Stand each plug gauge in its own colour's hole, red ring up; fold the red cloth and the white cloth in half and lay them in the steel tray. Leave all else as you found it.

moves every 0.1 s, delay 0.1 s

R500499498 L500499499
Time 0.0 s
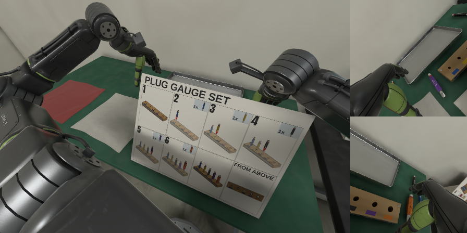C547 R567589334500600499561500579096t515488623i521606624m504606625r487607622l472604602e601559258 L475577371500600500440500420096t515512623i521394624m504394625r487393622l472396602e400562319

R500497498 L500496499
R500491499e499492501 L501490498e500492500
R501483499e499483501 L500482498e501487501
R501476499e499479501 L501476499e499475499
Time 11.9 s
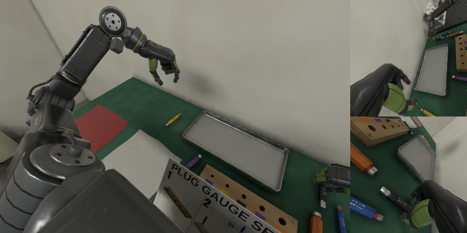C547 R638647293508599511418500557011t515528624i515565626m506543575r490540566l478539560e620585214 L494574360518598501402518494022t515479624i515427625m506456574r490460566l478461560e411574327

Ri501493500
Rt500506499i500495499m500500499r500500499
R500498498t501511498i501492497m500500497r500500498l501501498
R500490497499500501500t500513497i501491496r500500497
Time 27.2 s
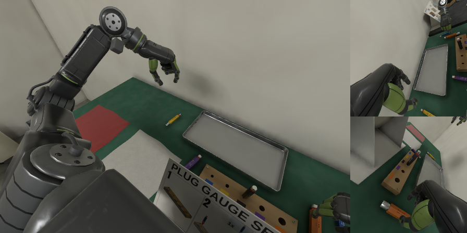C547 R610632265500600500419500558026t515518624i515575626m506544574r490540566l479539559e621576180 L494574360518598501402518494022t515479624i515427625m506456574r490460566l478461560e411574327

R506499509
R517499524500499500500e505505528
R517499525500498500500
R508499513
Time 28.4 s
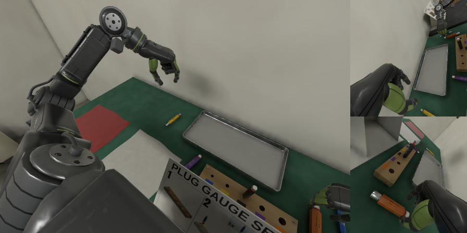C547 R616637272500600500418500558026t515518624i515575626m506544574r490540566l479539559e622580189 L494574360518598501402518494022t515479624i515427625m506456574r490460566l478461560e411574327

R499516498
R499511499
R500504499
hold
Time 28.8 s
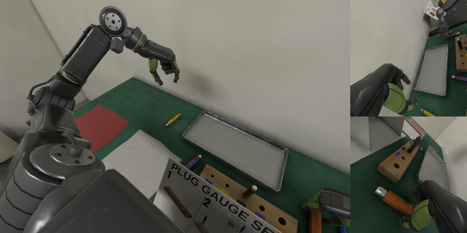C547 R615646271500600500419500558026t515518624i515575626m506544574r490540566l479539559e621582189 L494574360518598501402518494022t515479624i515427625m506456574r490460566l478461560e411574327

hold
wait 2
R500497499t500506500i500494500
R500494499
Rt500506500i500494500
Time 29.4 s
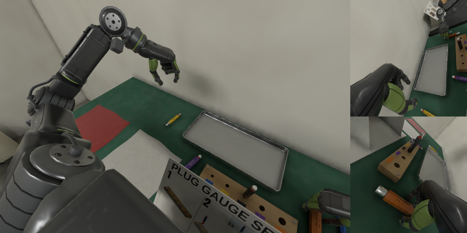C547 R615646271500600500419500558026t515519624i515575626m506544574r490540566l479539559e621582189 L494574360518598501402518494022t515479624i515427625m506456574r490460566l478461560e411574327

Rt500504500i500494500
Rt500504500i500494500
Rt500499500i500494500
Ri500493500
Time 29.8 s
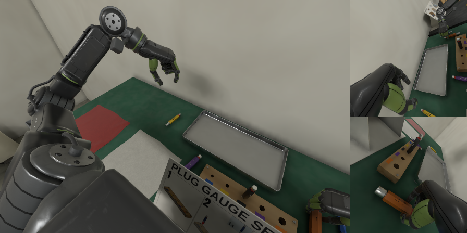C547 R616645271500600500419500558015t515525625i515566626m506544574r490540566l479539559e621582189 L494574360518598501402518494022t515479624i515427625m506456574r490460566l478461560e411574327

Rt500504499i500495499
Rt501510498i501492497m500500498r500500498l500500499
Rt501514497i502489496m500500497r500500497l500500497
R500499499
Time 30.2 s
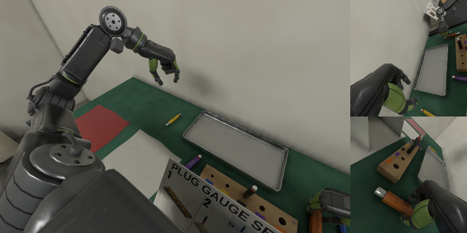C547 R616645271500600500419500558014t515525624i515563626m506544574r490540566l479539559e621582189 L494574360518598501402518494022t515479624i515427625m506456574r490460566l478461560e411574327

Rt501513497m500500497r500500497l501500497
R499494498m500500497r500500497
R498484497t501512498i501490497m500500497l501501498
R497477496t501511498m500500497r500500497l500500498
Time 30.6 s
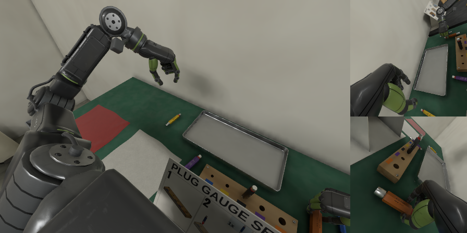C547 R615644271500600500419500558013t515526624i516563625m506544570r490540562l479539555e621582188 L494574360518598501402518494022t515479624i515427625m506456574r490460566l478461560e411574327

R496476494i501491497m500500497l500500498
R495477492m500500497r500501497l500500498
R493478491m500500497l500501498
R492479490
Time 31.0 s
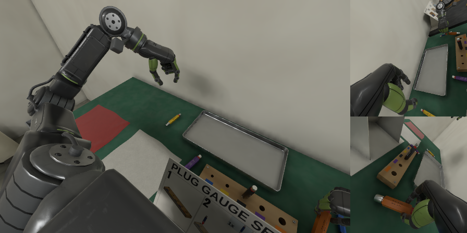C547 R614635269500600500419500558012t515526625i515563625m506544566r490540559l479540553e622578185 L494574360518598501402518494022t515479624i515427625m506456574r490460566l478461560e411574327

R492481488500500500500i500495499m500501498r500501499l500501499
R494487490t500502499i500498500r500501499l500501499
R497494495t499498502i499503503m500499511r500499509l500498508
Rt499498502
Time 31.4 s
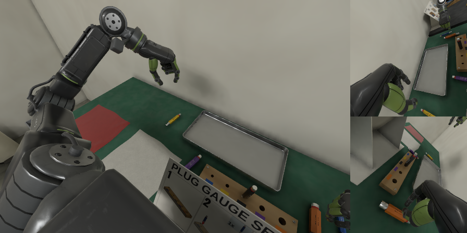C547 R611627265500600500419500559000t516537622i517554623m506545563r490541557l478541551e621574180 L494574360518598501402518494022t515479624i515427625m506456574r490460566l478461560e411574327

Rt499500502i500500502
Rt500504500i501495500
Rt500505500i501494499
Rt500505500
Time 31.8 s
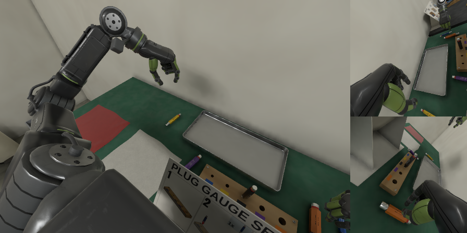C547 R611627265500600500419500559000t515536624i516555626m506543574r490540566l478539560e621574180 L494574360518598501402518494022t515479624i515427625m506456574r490460566l478461560e411574327

Rt500496500i500503500
Rt500483500i498520500
Rt500480500i498522500
hold
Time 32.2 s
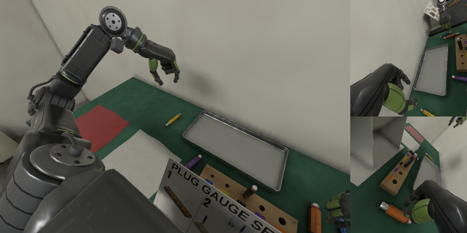C547 R611627265500600500419500559002t515534624i516558626m506543575r490540566l478539560e621574180 L494574360518598501402518494022t515479624i515427625m506456574r490460566l478461560e411574327

hold
hold
Ri500501500
hold
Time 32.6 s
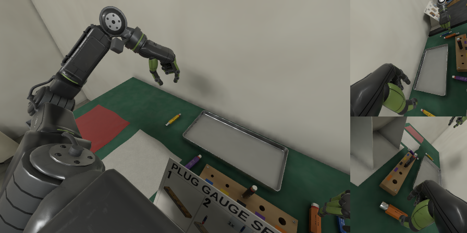C547 R611627265500600500419500559025t515519624i515575625m506543575r490540566l478539560e621574180 L494574360518598501402518494022t515479624i515427625m506456574r490460566l478461560e411574327

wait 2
R509509515500499500500
R516518529
R511514522
R504504507500499500500
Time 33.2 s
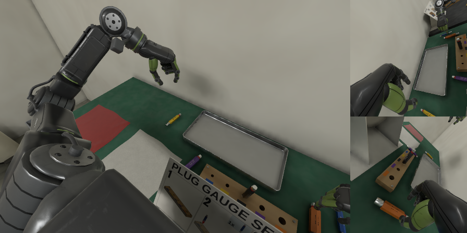C547 R615631271500600500418500558026t515518624i515575625m506543575r490540566l478539560e622578188 L494574360518598502402518494022t515479624i515427625m506456574r490460566l478461560e411575328

hold
hold
hold
hold
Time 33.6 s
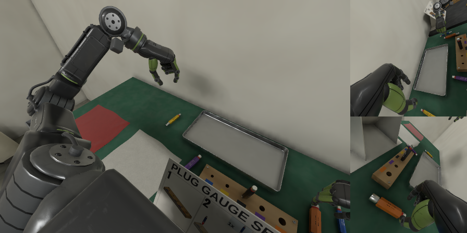C547 R615632273500600500418500557026t515518624i515575625m506543575r490540566l478539560e622579189 L494574360518598501402518494022t515479624i515427625m506456574r490460566l478461560e411574327

hold
hold
R500499499
hold
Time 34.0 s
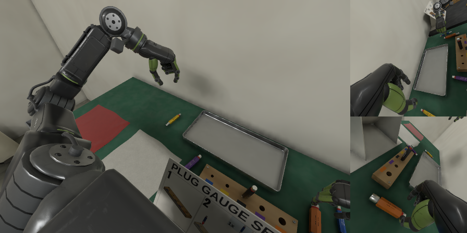C547 R615632273500600500418500557026t515518624i515575625m506543575r490540566l478539560e622579189 L494574360518598501402518494022t515479624i515427625m506456574r490460566l478461560e411574327

hold
hold
R500511498500501500500
R500523498
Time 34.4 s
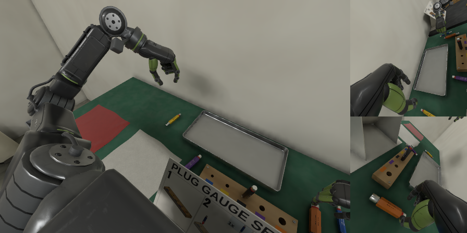C547 R616633273500600500418500557026t515518624i515575625m506543575r490540566l478539560e622579189 L494574360518598501402518494022t515479624i515427625m506456574r490460566l478461560e411574327

R500526498
R501522498
R500517498
R499513499
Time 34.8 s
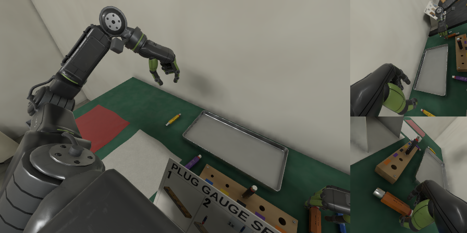C547 R616643272500600500418500558026t515518624i515575625m506543575r490540566l478539560e621583190 L494574360518598501402518494022t515479624i515427625m506456574r490460566l478461560e411574327

R499507499
R500502499500501499500
hold
hold
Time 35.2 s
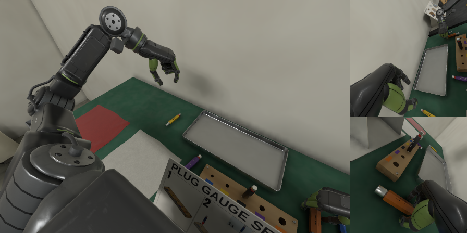C547 R616646272500600500419500558026t515518624i515575625m506543575r490540566l478539560e620584190 L494574360518598501402518494022t515479624i515427625m506456574r490460566l478461560e411574327

hold
hold
R500500499
R500502499
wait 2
R499498499t500506500i500495500
R499495499
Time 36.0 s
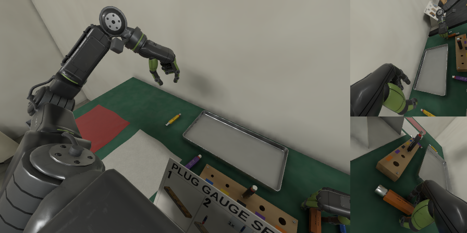C547 R616647272500600500419500558026t515518624i515575625m506543575r490540566l478539560e621584190 L494574360518598501402518494022t515479624i515427625m506456574r490460566l478461560e411574327

R500495499t500505500i500495500
Rt500505500i500495500
Ri500495500
Rt500505500i500495500
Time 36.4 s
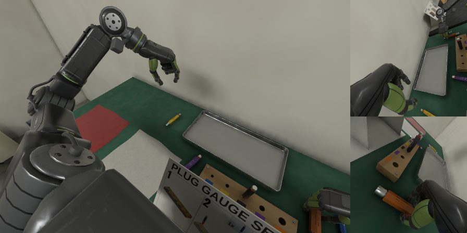C547 R616646272500600500419501558017t515525625i515569625m506543574r490540566l478539560e621584190 L494574360518598501402518494022t515479624i515427625m506456574r490460566l478461560e411574327

Rt500505500i499500500
Rt500502499i500498499
Rt500505498i501493498m500500499r500500499l501500499
Rt501509497i502488497m500500497r500500497l501500497
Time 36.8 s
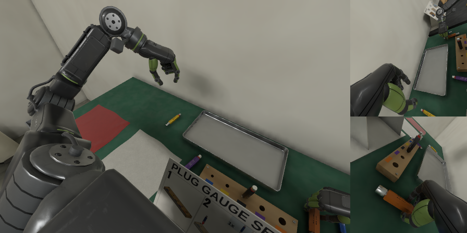C547 R616646272500600500419501558013t515528625i515568626m506543574r490540566l478539560e621584190 L494574360518598501402518494022t515479624i515427625m506456574r490460566l478461560e411574327

R499497499t501511497i502488497
R499489498t500510498i501490498m500500497r500500497l501500497
R498480496m500500497r500500497l501501497
R497477494t500509498m500500497r500500497e503488493
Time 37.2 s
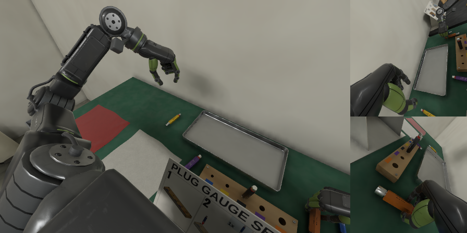C547 R616644272500600500419501558011t515528624i516566625m506544571r490540563l479539557e621583189 L494574360518598501402518494022t515479624i515427625m506456574r490460566l478461560e411574327

R495476493m500500497r500500497l500500498e503486492
R494477492m500500497r500500497l500500498e501490491
R493479490e500492490
R492481488i501491498m500500497r500501498l500501498e500491489
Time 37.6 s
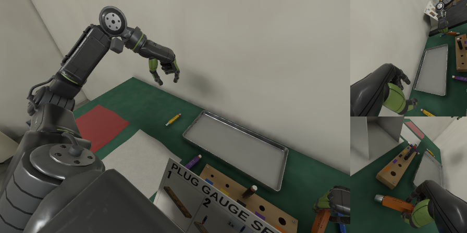C547 R614634269501600500419501558012t515528624i515566625m506544568r490540559l479539553e622578185 L494574360518598501402518494022t515479624i515427625m506456574r490460566l478461560e411574327

R493482489
R495488493m500500497l500501499
Rm500501498r499501499l500501499
hold
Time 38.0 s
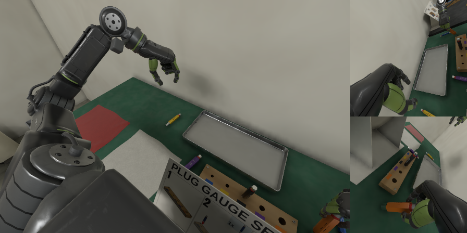C547 R611628265501600500419501558012t515528624i515566626m507544564r491541557l479540552e621575181 L494574360518598501402518494022t515479624i515427625m506456574r490460566l478461560e411574327

R500499499
R499496499500499500500t501511497i502488496r500502499
R497482498502497500500t502520494i503480493m500500501r500501500l500500501
R493468498504495500500t503527490i505474489r500501500
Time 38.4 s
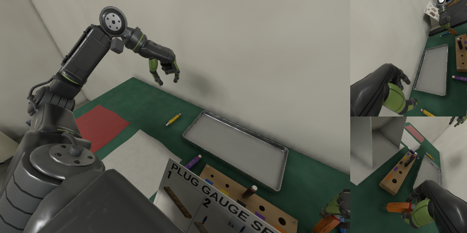C547 R611627265500600500419500558012t515528624i515566625m507545563r490542557l478541551e621575181 L494574360518598501402518494022t515479624i515427625m506456574r490460566l478461560e411574327

R488466499504493499500i505474490
R483472501503491499500t503528489i504473489m500500499r500501499l500500499
R476486503503489499500
R472497505503489499500t506527490
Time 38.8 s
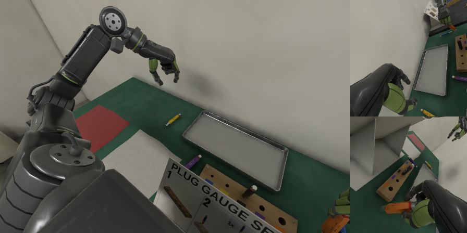C547 R606615266501600506413498549010t513530624i524564625m507545564r490543557l478541552e622572181 L494574360518598501402518494022t515479624i515427625m506456574r490460566l478461560e411574327

R472504505502491500500t512525491i491475488
R474505504502493500500t515524491i490474487
R476505504502494500500t517524491
R478504503502495500500t516528489i499474488
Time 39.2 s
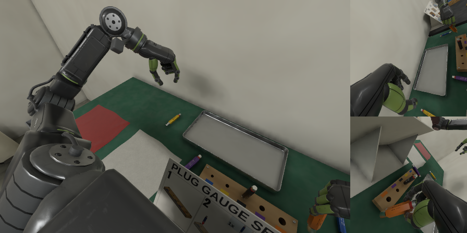C547 R594616268501600509407498536009t509530623i521564625m507545563r490543556l478541551e622575184 L494574360518598501402518494022t515479624i515427625m506456574r490460566l478461560e411574327

R482503502501496499500t509529489i502476490e501502507
R488502501501497499500t502530488i500475489e501500505
R494500501501499500500i497473488
Rt500529489i503476490
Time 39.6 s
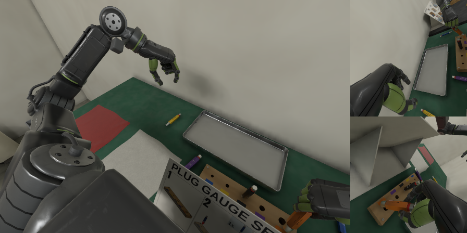C547 R587618270502599511405498530011t523528624i516564625m507545563r490543556l478541551e623576188 L494574360518598501402518494022t515479624i515427625m506456574r490460566l478461560e411574327

hold
Rt498528489i503475490
R500499499500500499500
R499502503500498495500t497528490
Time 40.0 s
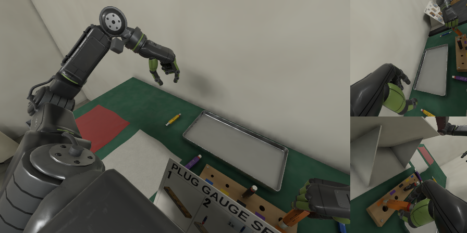C547 R586618270501599512405498530010t524529624i516564625m507545563r490543556l478541551e623576188 L494574360518598501402518494022t515479624i515427625m506456574r490460566l478461560e411574327

R498504507500496491500i498472488
R499504508500496491500
R499502506500498494500t506527489i496472487
R500501503500499497500t510527489i494471486
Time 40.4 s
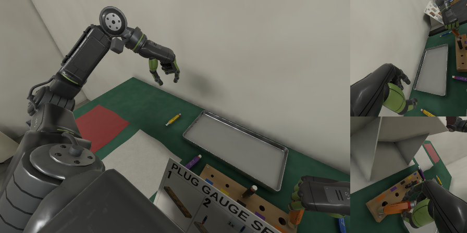C547 R586620273511599512404508526009t514530624i527564626m507545563r490543556l478541551e623577193 L494574360518598501402518494022t515479624i515427625m506456574r490460566l478461560e411574327

R500500501t512527489i497472487
R500500500501500499500t507529489i505475490
R500501498503500499500t501528489m500501500
R499500495506500499500
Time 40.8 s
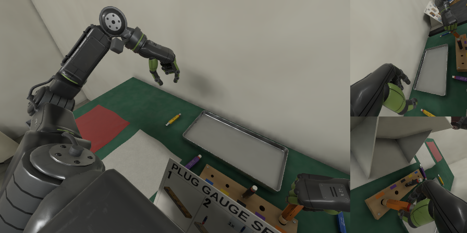C547 R587620274514598512404511525010t524529624i515564625m507544563r490543556l478541551e623577195 L494574360518598501402518494022t515479624i515427625m506456574r490460566l478461560e411574327

R497498491508500498500t496527490i503474490
R497498488511500497500
R497498486513500496500
R497499485513500496500t496527490i500472488
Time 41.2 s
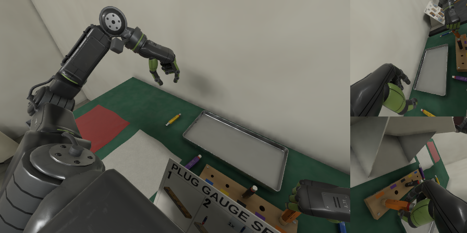C547 R586620272517596521404511526011t524529624i520565626m507545563r490543556l478541551e622576186 L494574360518598501402518494022t515479624i515427625m506456574r490460566l478461560e411574327

R497500486512500496500
R498502489510500497500
R498502492507500498500i505474489
hold
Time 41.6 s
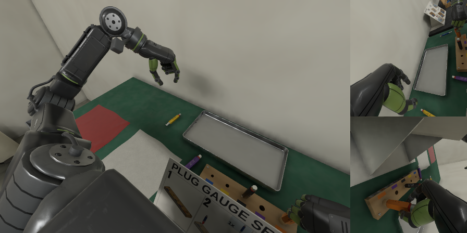C547 R585621268522589540405511529011t521529624i515565625m507545563r490543556l478541551e620572173 L494574360518598501402518494022t515479624i515427625m506456574r490460566l478461560e411575327

R499499498
Rt497527490
hold
hold
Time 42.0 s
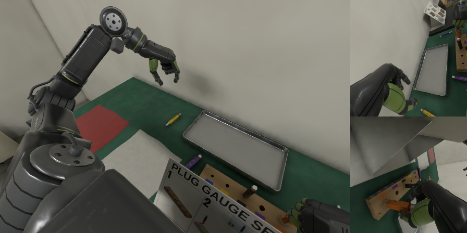C547 R584621267523587543405511529011t521529624i515565625m507545563r490543556l478541551e619571171 L494574360518598501402518494022t515479624i515427625m506456574r490460566l478461560e411575327

hold
Rt496527490i504473489
R500498498
hold
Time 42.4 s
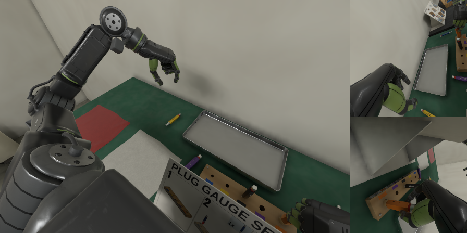C547 R584621267523587543405511529011t521529624i516565625m507545563r490543556l478541551e619571171 L494574360518598501402518494022t515479624i515427625m506456574r490460566l478461560e411575327

Rt502529489
Rt510527489i487476488
Rt513526490i488475488
R502501499501500498500t514526489i490473487
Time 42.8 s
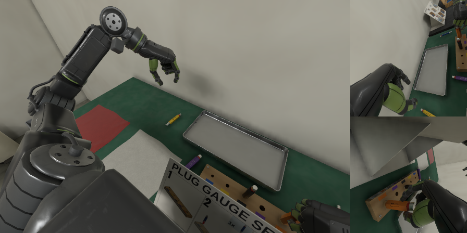C547 R584621266522588542405510529007t510531624i530562625m507545563r490543556l478541551e619571171 L494574360518598501402518494022t515479624i515427625m506456574r490460566l478461560e411575327

R502505497t513527489i498473488
R504506497t498516493i502486494
Rt496516493i501486494
Rt492495504i494509504m500498512r500497510l501498509
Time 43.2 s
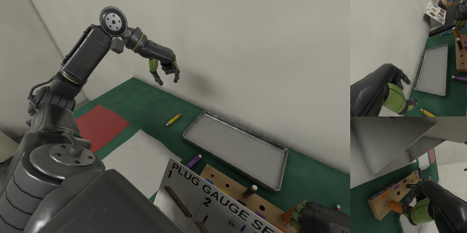C547 R585623266523587543405511529000t522542621i521551621m507545563r490543556l478541551e619571170 L494574360518598501402518494022t515479624i515427625m506456574r490460566l478461560e412575328

Rt495496504i495506504
Rt497499503i499504503
Rt499504500i500502502
R500499500i500500502
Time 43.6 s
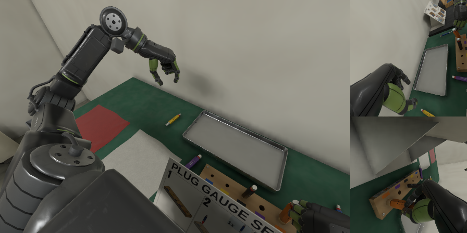C547 R585623266524587543405512529000t516538625i517553624m507543574r490540565l479539559e618571170 L494574360518598501402518494022t515479624i515427625m506456574r490460566l478461560e411575328

Ri500499501
Rt500504499i500498500
R499500500t501516495i502490495m500500498r500500499l500500499
Rt503526489i504480490m500500497r500500497l501500497
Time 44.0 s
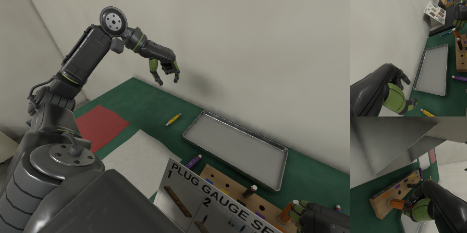C547 R585623265524587543405512529000t515539625i517551625m507543574r490540566l479539560e619571170 L494574360518598501402518494022t515479624i515427625m506456574r490460566l478461560e411575328

Rt503531485i504475486r500500498l501500498
Rt503521490i503483491
R499499498t502499498i501504499m500500501r500500501l500500501
R499499497t501477500i498524501m500500502r500500502l500500502
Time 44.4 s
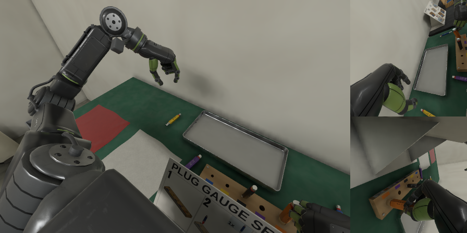C547 R585623265524587543405512529000t513543624i517550625m507543572r490540564l479539557e618571169 L494574360518598501402518494022t515479624i515427625m506456574r490460566l478461560e411575328

R499499497t500472501i498528502m500500502r500500502
Rt500477501i498525502
R499500498i499511500
R498500498i500502499
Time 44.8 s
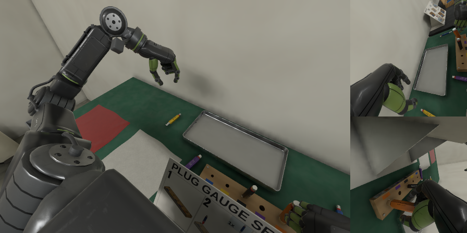C547 R585623265524587543405512529027t514518625i515577626m507543574r490540566l479539559e618570169 L494574360518598501402518494022t515479624i515427625m506456574r490460566l478461560e411575328

R498499499i500498500
Ri500498500
R498499500t500501500
R498499500
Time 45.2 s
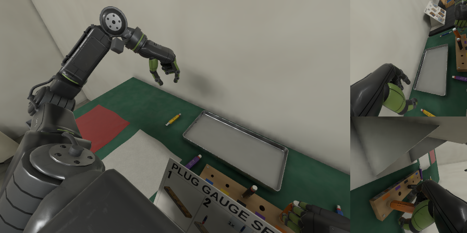C547 R584623264524587543405512529031t515515624i515578626m507543574r490540566l479539559e618570169 L494574360518598501402518494022t515479624i515427625m506456574r490460566l478461560e411575327

R498499500i500499500
Rt500501500
R499499500
R499499500
